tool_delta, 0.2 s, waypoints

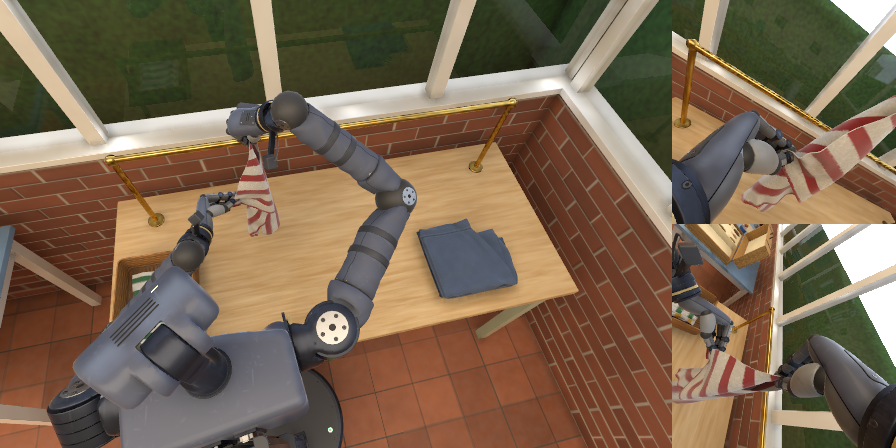R -190 702 627, -6 92 38, -98 -12 14, 0, tips 13 40 125, 21 47 125, 4 50 126, -12 47 122, -27 49 110. L -257 884 582, 69 36 63, 67 0 -74, 0, tips 16 -41 125, 24 -50 126, 4 -48 126, -12 -47 121, -28 -49 109. Base. Camera 1273, 3 87 50, 100 -3 0

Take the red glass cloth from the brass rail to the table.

R498496502502505514501t505525490i499488496m501494497r500500500l500500500 L505493490499494500501t502479491i496513494m501506497r500500500l500500500 B500500500
